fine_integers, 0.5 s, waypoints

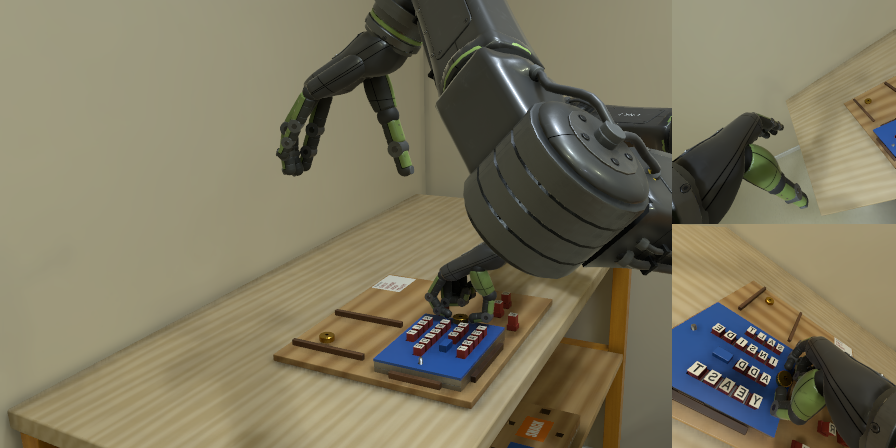R 420 -104 38, 2 12 -99, 99 -10 1, 16, tips 17 25 107, 18 68 107, 7 43 69, -9 40 61, -22 39 55. L 442 254 369, 0 0 -100, -100 0 0, 96, tips 15 12 123, 21 -106 124, 4 -106 125, -13 -107 122, -28 -104 102. Base. Camera 147 936 515, 40 -87 -27, -91 -41 -5
41964,-10434,3796,-22699,-20514,-1513,1552,1676,2493,10707,1816,6770,10682,669,4322,6907,-948,4008,6069,-2156,3932,5525,44223,25364,36910,22204,-22199,-25,9600,1503,1198,12309,2111,-10565,12424,397,-10618,12530,-1256,-10691,12154,-2816,-10437,10222,0,0,0

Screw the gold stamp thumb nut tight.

42055,-10465,3857,-12651,-28390,-1978,867,1764,2819,10621,1802,6381,10797,569,4319,7409,-948,4008,6603,-2155,3886,5925,44235,25289,36937,22204,-22199,-22,9600,1502,1196,12309,2112,-10563,12425,397,-10617,12531,-1257,-10692,12153,-2816,-10436,10223,1,-5,-2
